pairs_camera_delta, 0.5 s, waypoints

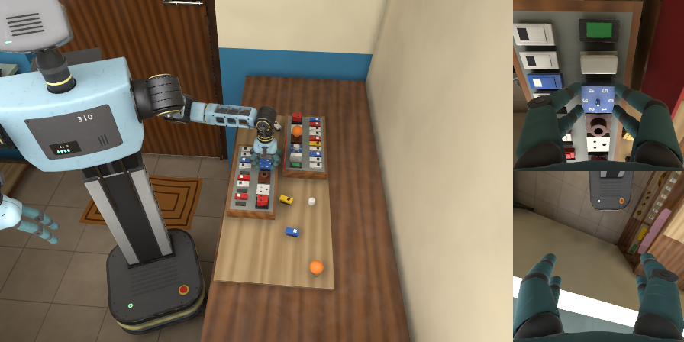R -505 147 803, 0 65 76, 95 -23 20, 112, tips 19 -66 131, 19 66 131, -19 66 131, -19 -66 131. L 33 -30 1419, 1 65 76, 100 6 -7, 39, tips 18 27 130, 19 -28 131, -19 -28 131, -19 27 131. Base. Camera 1132, 0 -65 -76

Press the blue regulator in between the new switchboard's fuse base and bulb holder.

R: position x=-1 y=+1 z=+0 thumb thumb_x=+0 thumb_y=+0 thumb_z=+0 index index_x=+0 index_y=+0 index_z=+0 | L: position x=+1 y=+2 z=+4 rotation rx=-1.2 ry=-1.0 rz=+1.0 grip=-15 thumb thumb_x=+0 thumb_y=+1 thumb_z=+0 index index_x=+0 index_y=+1 index_z=+0 middle middle_x=+0 middle_y=+1 middle_z=+0 ring ring_x=+0 ring_y=+1 ring_z=+0 | base forward=+0 left=+0 turn_left=+0.0
